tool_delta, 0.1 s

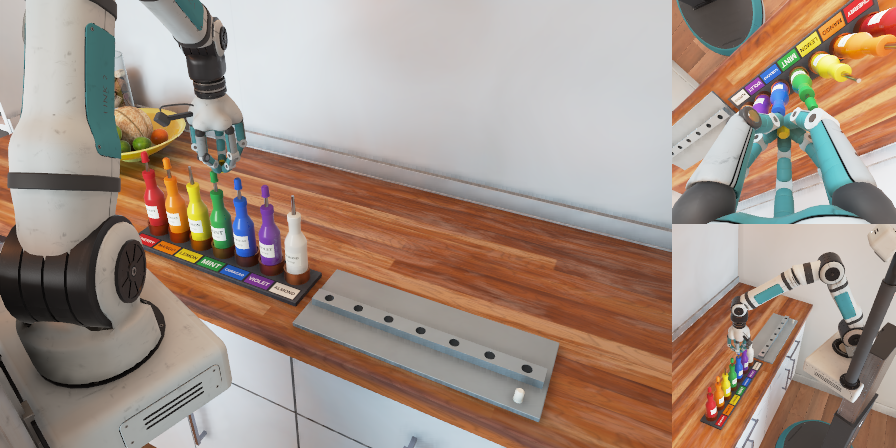R -237 515 968, 1 100 0, 46 0 89, 9, tips 0 -13 145, 11 -4 144, 7 10 144, -7 10 145, -12 -4 144. Base. Camera 774, -1 57 82, 100 1 0

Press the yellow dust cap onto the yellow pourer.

R553508498500501500491t500514492i481507487m489483487r510482486l520507485 B500500500
